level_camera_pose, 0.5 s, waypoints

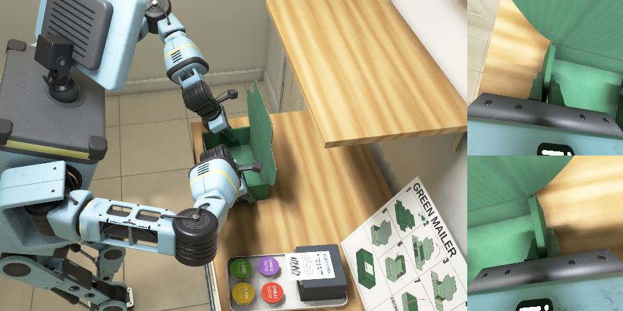R 63 1166 914, 46 88 11, 21 1 -98, 9. L 9 1133 1136, 49 86 8, 19 -1 -98, 12. Base. Camera 1188, 1 73 68, 100 -1 0
R516792479546588511521501402009 L502783534549586508519499402012 B500500500

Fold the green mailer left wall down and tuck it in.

R516793478549587510521500402000 L502786534550586510519500402021
